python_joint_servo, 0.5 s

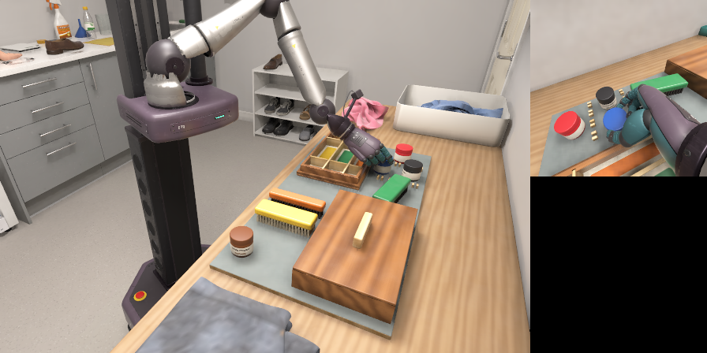R joints -81 66 -34 100 21 -26 87, 460 472 864, 19 69 -70, 97 -26 0, 30, tips 14 14 124, 15 74 125, 6 44 67, -10 40 60, -21 39 54. Torso joints 729. Base. Camera 963 -409 1359, -66 55 -51, 64 77 0
arm.servo_j([-1.416, 1.158, -0.590, 1.746, 0.365, -0.447, 1.520])
arm.gripper.move(0.030)
arm.move_thumb(0.014, 0.014, 0.124)
arm.move_index(0.015, 0.074, 0.125)
arm.move_middle(0.006, 0.044, 0.067)
arm.move_ring(-0.010, 0.040, 0.060)
arm.move_little(-0.021, 0.039, 0.054)
torso.move(0.729)
base.move(0.000, 0.000, 0.000)

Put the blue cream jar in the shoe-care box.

arm.servo_j([-1.425, 1.093, -0.605, 1.775, 0.341, -0.418, 1.510])
arm.gripper.move(0.015)
arm.move_thumb(0.016, 0.033, 0.121)
arm.move_index(0.017, 0.057, 0.121)
arm.move_middle(0.006, 0.045, 0.063)
arm.move_ring(-0.010, 0.041, 0.057)
arm.move_little(-0.021, 0.042, 0.051)
